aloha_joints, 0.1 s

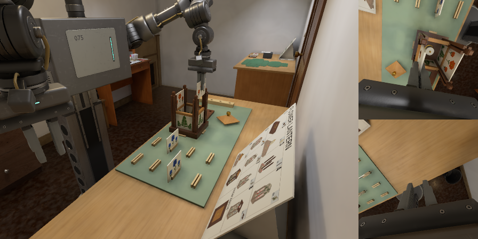R joints 131 47 -127 107 -78 24 -27, 490 -390 1086, 0 0 -100, -18 -98 0, 22. L joints 122 32 -120 114 -68 20 -96, 488 241 1039, 0 0 -100, -100 -8 0, 2. Torso joints 744. Base. Camera 866 -509 1312, -49 74 -46, 84 55 -1
[2.122, 0.551, -2.097, 1.986, -1.188, 0.340, -1.681, 0.02, 2.295, 0.828, -2.224, 1.859, -1.355, 0.421, -0.471, 0.20, 0.744, 0.000, 0.000, 0.000]

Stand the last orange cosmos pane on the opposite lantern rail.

[2.045, 0.546, -2.128, 1.986, -1.142, 0.253, -1.676, 0.00, 2.293, 0.827, -2.225, 1.856, -1.354, 0.421, -0.473, 0.20, 0.744, 0.000, 0.000, 0.000]
